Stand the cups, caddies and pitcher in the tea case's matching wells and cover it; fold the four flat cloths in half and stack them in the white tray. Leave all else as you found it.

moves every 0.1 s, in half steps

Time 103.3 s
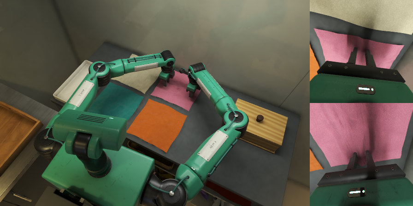C557 R554784449500600500548500588020e581712362 L515783472500600500547500588021e431715433

hold
hold
R499502498502500499494 L497502499500500500493
hold
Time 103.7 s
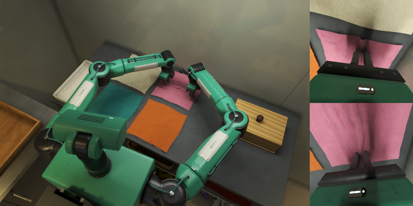C557 R554784449500600500548500588014e581712361 L515783472500600500547500588014e431715433

hold
R499502498500500500494 L498502497500500500494
hold
hold
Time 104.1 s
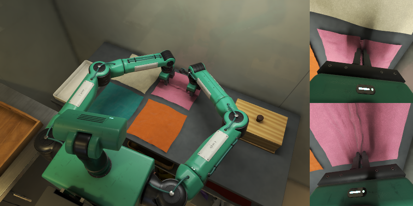C557 R554784449500600500548500588007e582712361 L515783472500600500547500588007e431715433

R500502500500500500495 L497502499500500500495
hold
hold
hold
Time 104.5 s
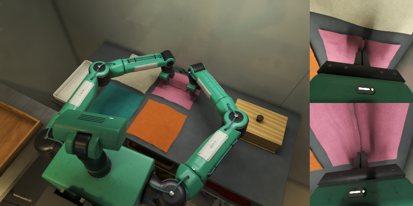C557 R554784449500600500548500588002e581712362 L515783472500600500547500588002e431715433

hold
hold
hold
hold
